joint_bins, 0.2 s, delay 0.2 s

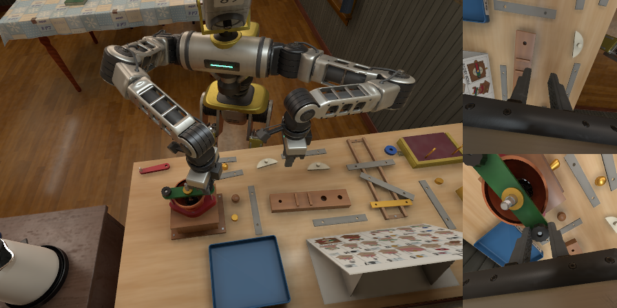R joints 115 -1 -115 69 -57 78 154, 475 42 202, 0 0 -100, -100 5 0, 27. L joints 104 65 -86 123 -76 100 -17, 349 251 222, 0 0 -100, -97 -23 0, 29. Torso joints 385. Base. Camera 776 206 827, -55 -16 -82, -22 97 -4

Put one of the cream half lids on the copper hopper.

128 128 128 128 128 128 128 84 128 128 128 128 128 128 128 67 128 128 128 128
